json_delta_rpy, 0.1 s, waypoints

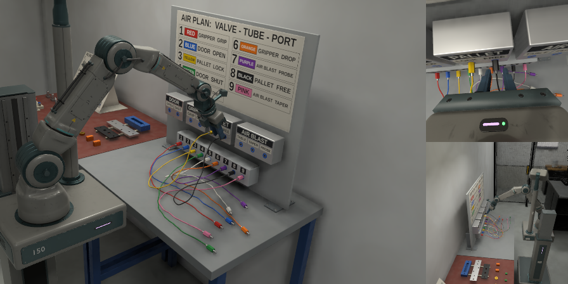R 112 669 1086, 2 52 -85, 100 -2 1, 26. Base. Camera 1134 -387 1686, -65 65 -40, 68 73 8

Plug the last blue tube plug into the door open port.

{"arm": {"position": {"x": 15.0, "y": -27.8, "z": 20.0}, "rotation": {"roll": 0.0, "pitch": 0.2, "yaw": -5.4}}, "base": {"forward": -0.8, "left": 0.0, "turn_left": 0.0}}
